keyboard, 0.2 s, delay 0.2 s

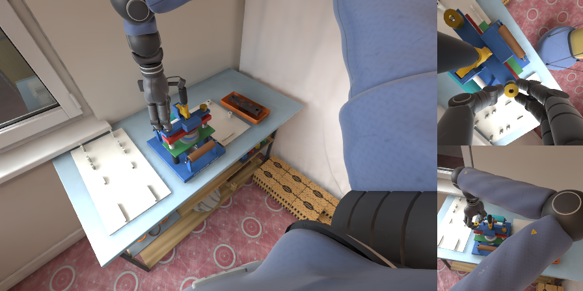R -183 453 502, -1 100 -1, 3 -1 -100, 19, tips 0 -22 176, 15 20 178, -15 20 178. Base. Camera 716, 0 76 65, 100 0 0

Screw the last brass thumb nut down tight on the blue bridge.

> f5 x15
